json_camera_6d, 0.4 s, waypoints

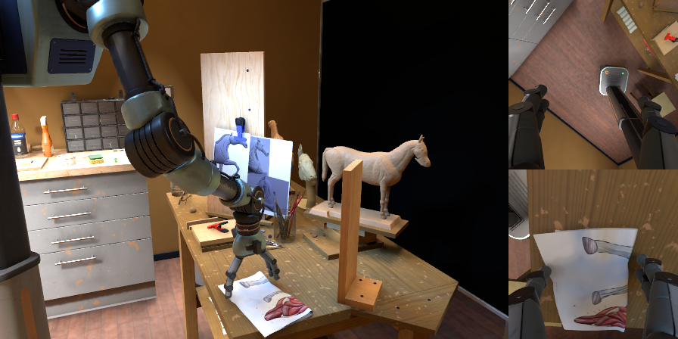R -6 295 1029, 6 96 29, 83 -21 51, 125, tips 0 -71 146, 12 70 147, -12 70 147. L -686 -341 1246, 1 97 25, 90 10 -42, 126, tips 0 75 145, 12 -74 147, -12 -74 147. Camera 1353, -1 -97 -25
{"right": {"position": [-0.006, 0.295, 1.029], "rotation": [-0.552, -0.205, 0.808, 0.832, -0.208, 0.515], "gripper": 0.125, "thumb": [0.000, -0.071, 0.146], "index": [0.012, 0.070, 0.147], "middle": [-0.012, 0.070, 0.147]}, "left": {"position": [-0.686, -0.341, 1.246], "rotation": [0.427, -0.232, 0.874, 0.904, 0.097, -0.416], "gripper": 0.126, "thumb": [0.000, 0.075, 0.145], "index": [0.012, -0.074, 0.147], "middle": [-0.012, -0.074, 0.147]}}

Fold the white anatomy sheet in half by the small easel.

{"right": {"position": [-0.006, 0.301, 1.031], "rotation": [-0.552, -0.209, 0.807, 0.826, -0.266, 0.497], "gripper": 0.124, "thumb": [0.000, -0.071, 0.146], "index": [0.012, 0.070, 0.147], "middle": [-0.012, 0.070, 0.147]}, "left": {"position": [-0.687, -0.341, 1.246], "rotation": [0.427, -0.233, 0.873, 0.904, 0.097, -0.416], "gripper": 0.126, "thumb": [0.000, 0.075, 0.145], "index": [0.012, -0.074, 0.147], "middle": [-0.012, -0.074, 0.147]}}
